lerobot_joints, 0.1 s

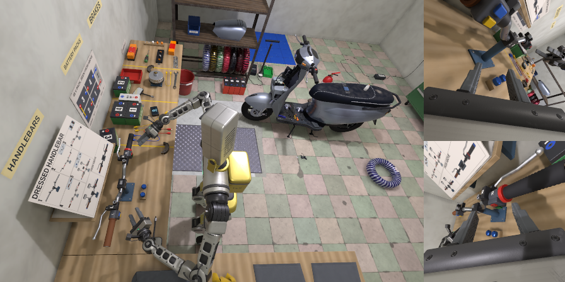R joints 26 81 -42 116 -67 14 3, 482 -251 210, 69 62 -37, 30 -71 -64, 63. L joints 15 53 -39 100 -43 26 -54, 470 149 109, 52 -83 -20, -61 -53 59, 46. Torso joints 460. Base. Camera 201 466 1353, -12 -54 -83, -99 4 12
{"right_j1.pos": 25.9, "right_j2.pos": 81.1, "right_j3.pos": -42.3, "right_j4.pos": 116.1, "right_j5.pos": -66.7, "right_j6.pos": 13.9, "right_j7.pos": 2.7, "right_grip.pos": 57, "left_j1.pos": 14.9, "left_j2.pos": 53.4, "left_j3.pos": -38.9, "left_j4.pos": 99.9, "left_j5.pos": -43.3, "left_j6.pos": 26.4, "left_j7.pos": -53.7, "left_grip.pos": 42, "t1.pos": 459.8, "forward.pos": 0.0, "left.pos": 0.0, "turn_left.pos": 0.0}

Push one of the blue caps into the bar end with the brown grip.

{"right_j1.pos": 32.6, "right_j2.pos": 82.3, "right_j3.pos": -46.4, "right_j4.pos": 119.0, "right_j5.pos": -83.7, "right_j6.pos": 17.9, "right_j7.pos": 15.0, "right_grip.pos": 57, "left_j1.pos": 20.3, "left_j2.pos": 55.0, "left_j3.pos": -46.3, "left_j4.pos": 102.3, "left_j5.pos": -51.2, "left_j6.pos": 23.3, "left_j7.pos": -51.4, "left_grip.pos": 42, "t1.pos": 459.8, "forward.pos": 0.0, "left.pos": -0.2, "turn_left.pos": 0.0}
